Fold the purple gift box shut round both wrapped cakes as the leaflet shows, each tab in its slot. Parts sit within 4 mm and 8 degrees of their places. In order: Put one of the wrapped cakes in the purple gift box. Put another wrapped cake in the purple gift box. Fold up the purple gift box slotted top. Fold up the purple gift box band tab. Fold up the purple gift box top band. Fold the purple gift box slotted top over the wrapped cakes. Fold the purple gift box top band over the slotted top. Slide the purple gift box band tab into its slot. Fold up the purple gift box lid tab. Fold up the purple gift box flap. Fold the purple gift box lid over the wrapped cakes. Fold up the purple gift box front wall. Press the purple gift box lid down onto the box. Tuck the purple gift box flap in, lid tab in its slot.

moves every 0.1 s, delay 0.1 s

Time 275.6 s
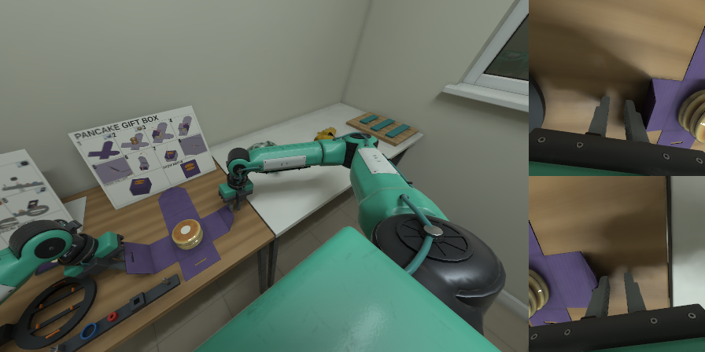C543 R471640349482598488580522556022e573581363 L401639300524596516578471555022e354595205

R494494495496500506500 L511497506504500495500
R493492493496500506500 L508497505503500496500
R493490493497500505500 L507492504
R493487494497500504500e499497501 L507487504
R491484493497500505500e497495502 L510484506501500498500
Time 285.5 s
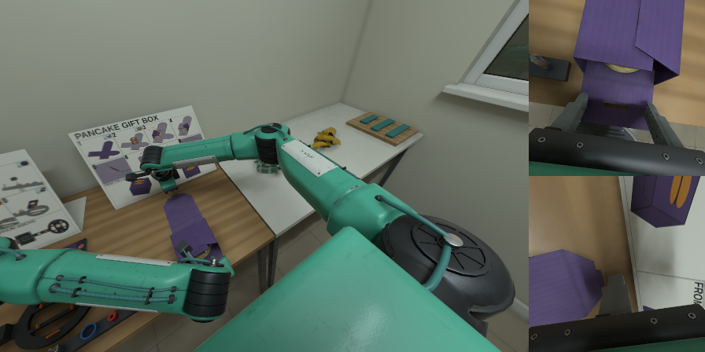C543 R403639374480593530446464576000e507571358 L459640294471587541582500557081e384577271

R501509499 L500508499
R501506500
R500503500
hold
hold
R502500497 L500507499
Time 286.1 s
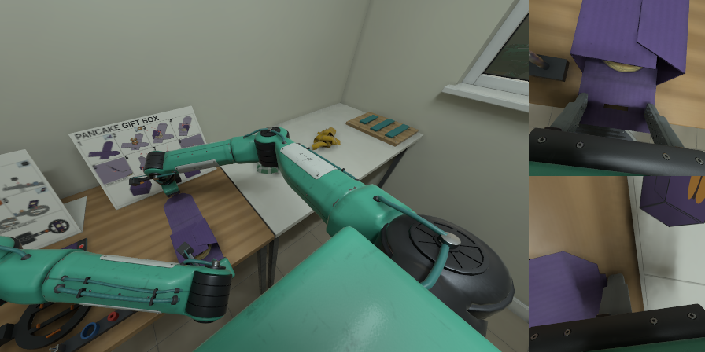C543 R403643374480593530446464576000e506573358 L459641294471586541582500557081e384577272

R504499494
R504498494 L500508499
R502496496
R502495496
R503495495
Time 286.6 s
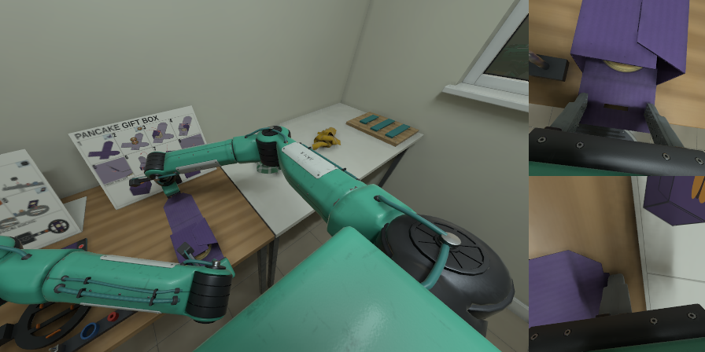C543 R404642373479593530446463576000e507573358 L459641294471586541582500557081e385577272

R503496494
R504497493
R504498493
R503499494
R502501496
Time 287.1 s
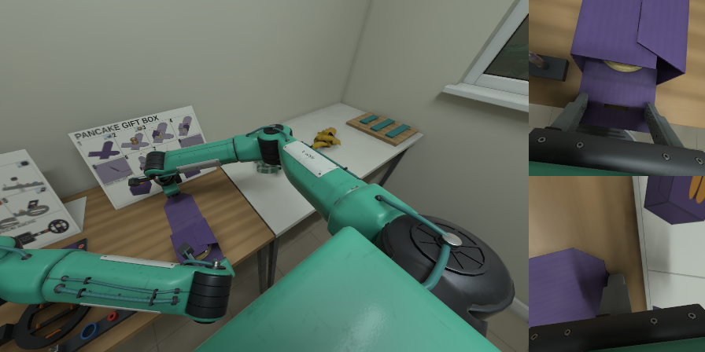C543 R406641372479593530446463576000e508572359 L459641294471586542582500557081e385577272

R502502496498500499500
R501504497495500496500
R500506498491500494500
R500505499489500493500
R500504499490500493500
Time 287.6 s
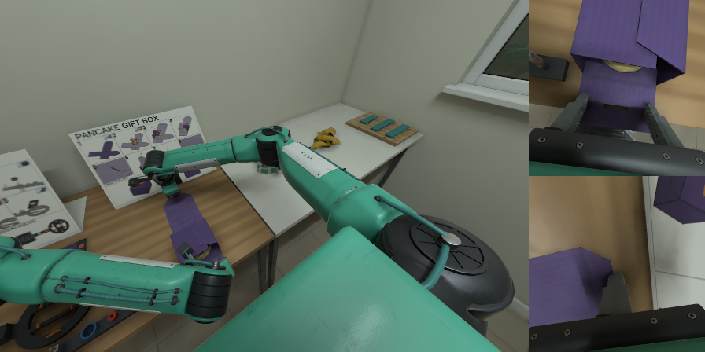C543 R406642371484596523445472579000e506573358 L459641294471586542582500557081e384577272

R500504499491500493500
R500503500491500494500
R499498500491500494500
R499494501492500494500
R497492504495500496500
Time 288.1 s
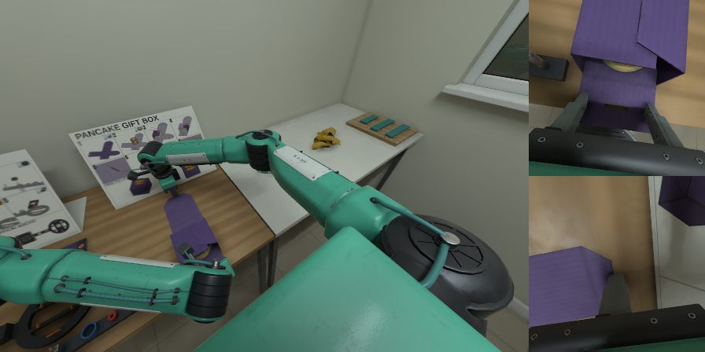C543 R406642371497600505443494582000e499574354 L459641294471586542582500557081e384577272

R496493506
R495498507
R496503506
R498507503
R500508501
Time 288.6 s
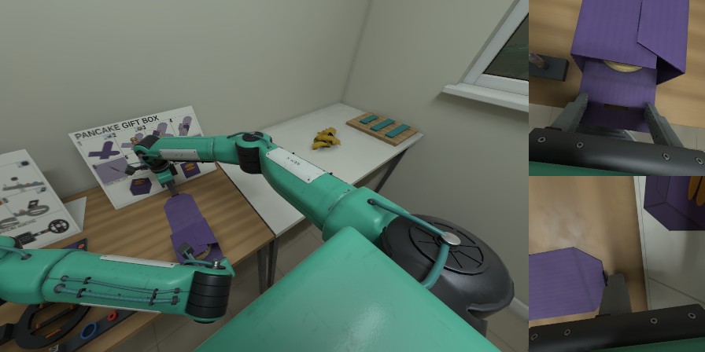C543 R404641373501600500443500582000e493573350 L459641294471586542582500557081e384577272

R500506499
hold
hold
R504500494
R508500490
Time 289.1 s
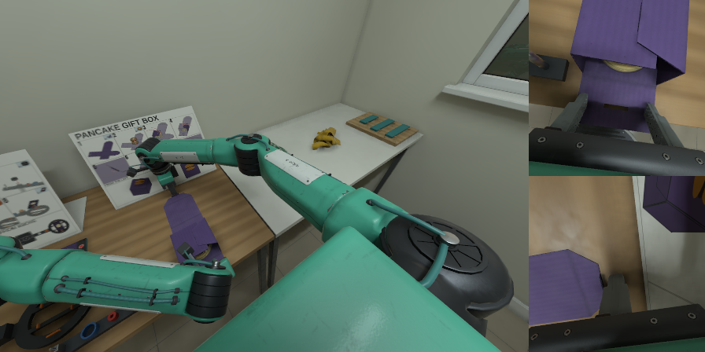C543 R404643374501600501443500582000e493575350 L459641294471586542582500557081e384577272

R507498493
R503495498
R502492497
R502491496
R504491495
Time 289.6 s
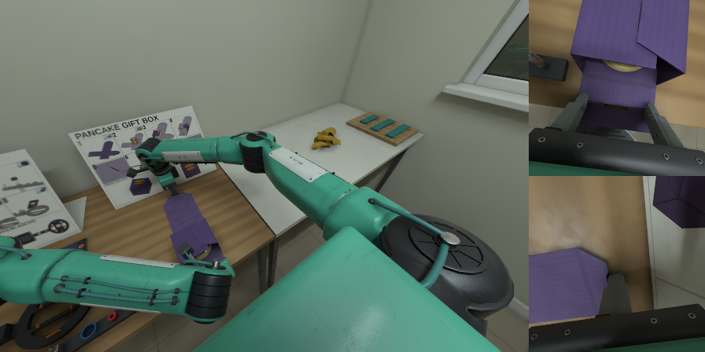C543 R406642371500600501443499582000e496574352 L459641294471586541582500557081e385577272

R505490493
R506491490
R507492487
R508494487
R507496490
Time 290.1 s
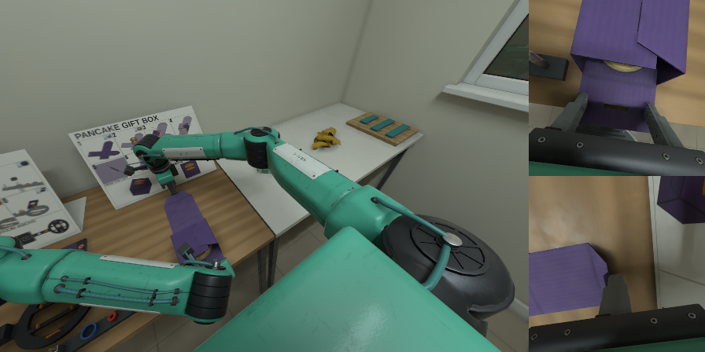C543 R408637369500600502443499582000e499571354 L459641294471586541582500557081e385577272

R506500492
R505504493
R504507493
R504509494
R502502497498500499500
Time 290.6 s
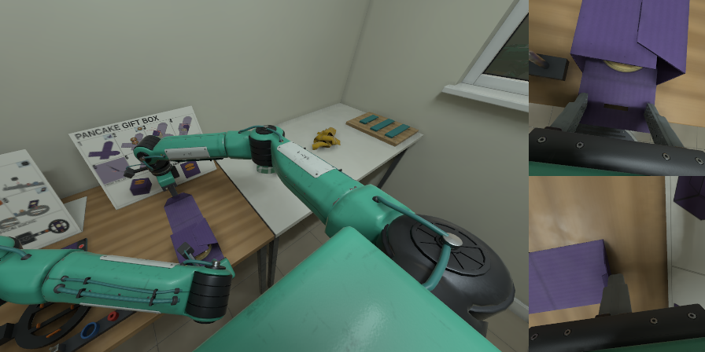C543 R410637365500600501443499582000e502571356 L459641294471586541582500557081e384577272

R501494498496500498500
R501484498495500497500
R503476496495500496500
R507472491495500496500
R510470486494500496500
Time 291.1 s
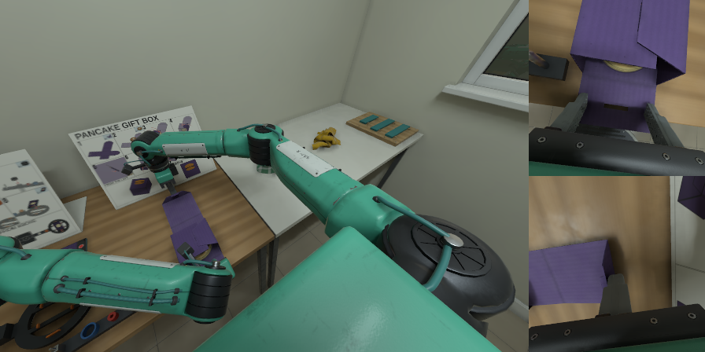C543 R411632364505600494443508582000e501569356 L459641294471586541582500557081e384577272

R514471481494500496500
R516476477494500496500
R517481476494500496500
R517485476494500496500
R517490477495500496500
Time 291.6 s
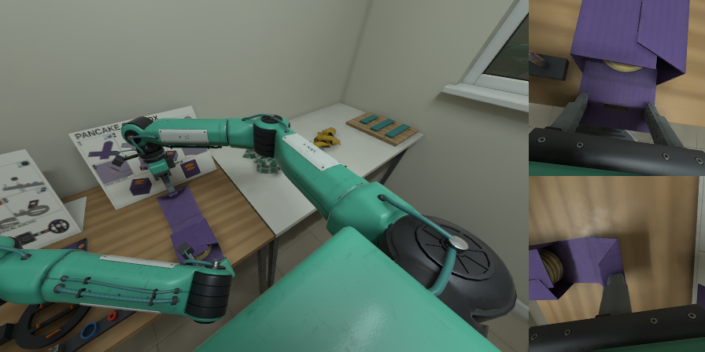C543 R418617353512598484444520580000e505564358 L459641294471586541582500557081e384577272

R513494482496500497500
R498500503497500498500
R483507523
R477516532
R476522532
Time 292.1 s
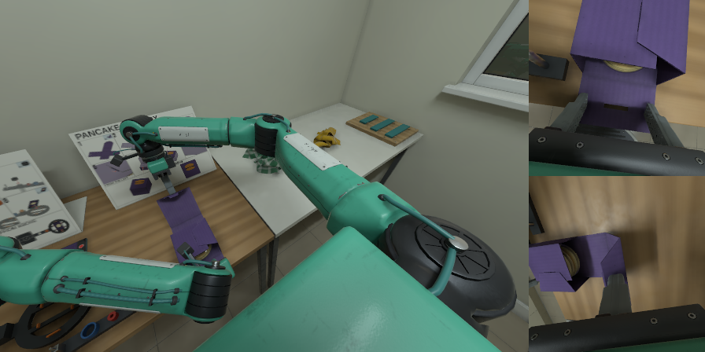C543 R420616351516596478445528579000e503564358 L459641294471586541582500557081e384577272

R479530529
R483535524
R489533516
R494528508
R500525501499500499500
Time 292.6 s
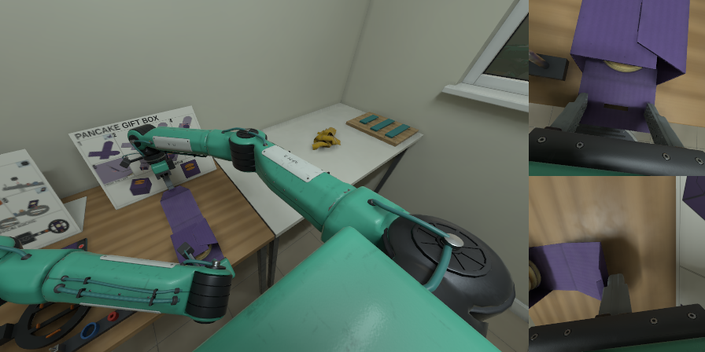C543 R410632365517596477445529579000e489570348 L459641294471586541582500557081e385577272

R503524497497500498500
R502514497497500498500
hold
hold
R501499499
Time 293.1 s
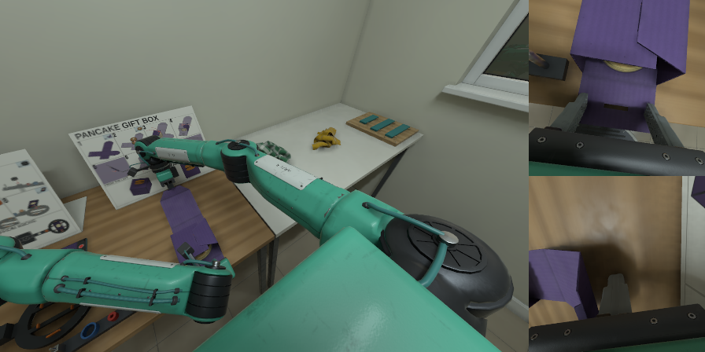C543 R410641365519594473446533578000e484575344 L459641294471586541582500557081e385577272

hold
R501499499
R505495493
R509489488499500499515
R508484491497500498500
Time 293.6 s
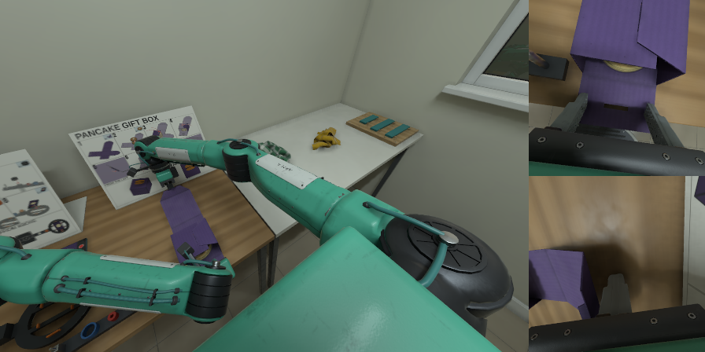C543 R411640364519594474446533578000e487575345 L459641294471586541582500557081e385577272

R504481494496500498534
R506476492496500497500
R510471487496500497520
R512472483496500497500
R514476482496500497523
